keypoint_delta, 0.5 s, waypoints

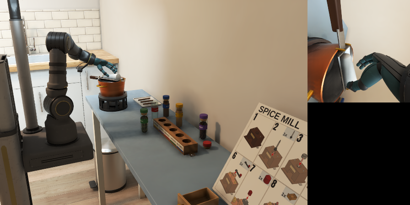R -237 350 1584, 69 66 -31, 50 -12 86, 51, tips 13 7 104, 18 70 105, 3 70 105. Base. Camera 547, 0 31 95, 100 1 0

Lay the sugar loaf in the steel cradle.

R438431487502499503497500495t500501500i500500500m500500500 B500500500
